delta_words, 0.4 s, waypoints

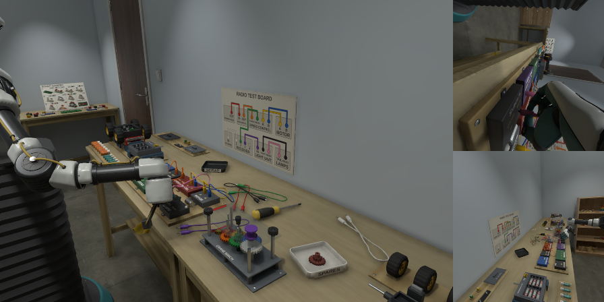R -195 480 970, 48 56 67, -78 -7 62, 0, tips 16 36 106, 18 57 109, 7 45 63, -10 43 55, -22 42 51. Base. Camera 533, -1 31 95, 100 3 0

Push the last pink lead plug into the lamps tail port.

R down 10 near 1 tipaway 0 open 1t505524482i506477482m500501499r500500500l500500500
